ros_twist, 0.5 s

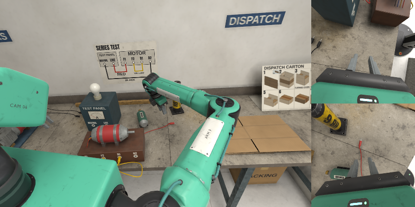R 696 -158 151, 17 -20 -96, -75 -66 0, 30. L 517 458 145, 8 -41 -91, -98 -20 0, 34. Base. Camera -31 -287 720, 80 18 -57, 18 -98 -6

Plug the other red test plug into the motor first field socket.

right_twist: {linear: {x: 0.079, y: -0.061, z: -0.083}, angular: {x: 0.02, y: 0.00, z: -0.50}}
right_gripper: {position: 0.030}
left_twist: {linear: {x: 0.000, y: 0.000, z: 0.000}, angular: {x: 0.00, y: 0.00, z: 0.00}}
left_gripper: {position: 0.034}
cmd_vel: {linear: {x: 0.000, y: 0.000}, angular: {z: 0.000}}
